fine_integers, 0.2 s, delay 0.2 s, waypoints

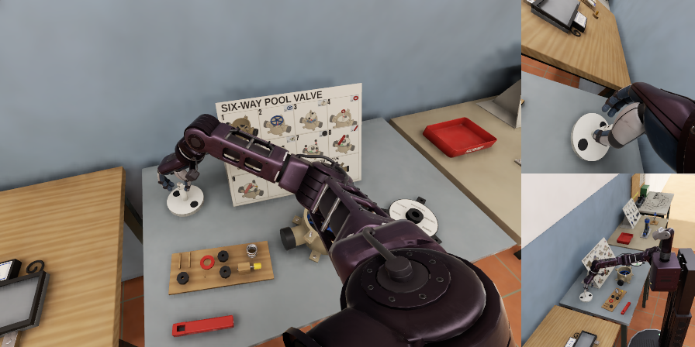R 568 -130 945, -1 0 -100, 73 68 -1, 30, tips 13 18 104, 20 61 105, 5 61 105, -8 34 55, -18 33 50. Base. Camera 114 -50 1456, 53 -40 -75, -61 -79 0
56819,-13028,94502,-12521,-28690,59,3031,1295,1777,10417,1965,6062,10495,497,6074,10521,-838,3381,5535,-1759,3309,4982,0,0,0

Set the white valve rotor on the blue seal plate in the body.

60968,-14189,93502,-12948,-28630,83,3048,1306,1756,10417,1963,6069,10493,495,6081,10518,-847,3390,5506,-1806,3333,4908,9,53,1
